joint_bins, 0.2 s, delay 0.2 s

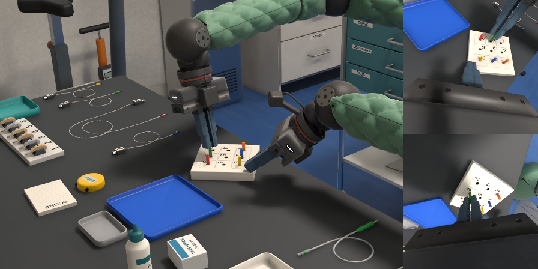R joints -44 98 45 93 110 -87 -75, 669 -690 854, 3 26 -97, -99 12 0, 5. L joints 88 -16 -91 81 -131 53 -127, 656 -580 835, 42 -65 -64, -84 -55 0, 0. Torso joints 452. Camera 1460 252 1437, -58 -70 -42, -75 65 -6

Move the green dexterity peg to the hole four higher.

127 128 127 128 128 130 127 0 128 128 128 128 128 128 128 0 128
